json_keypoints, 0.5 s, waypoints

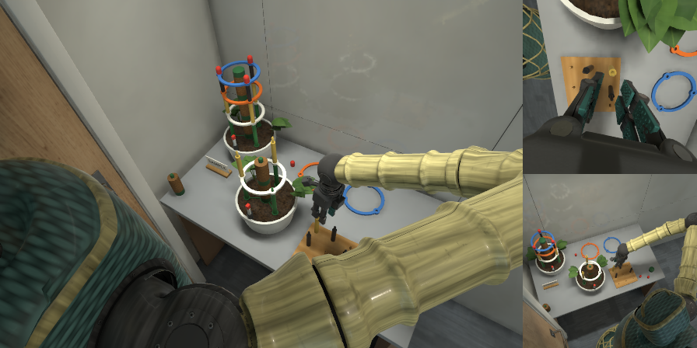R 595 -247 169, 4 8 -100, 89 -46 0, 32. Base. Camera 37 -346 1051, 56 30 -77, 37 -93 -10
{"arm": {"points": [590.3, -256.5, 288.9, 572.2, -235.4, 169.3, 618.1, -259.1, 169.3]}, "base": [0.0, 0.0, 0.000]}

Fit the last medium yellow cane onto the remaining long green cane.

{"arm": {"points": [593.9, -250.7, 212.9, 575.8, -229.6, 93.3, 621.7, -253.3, 93.4]}, "base": [0.1, 0.0, 0.000]}
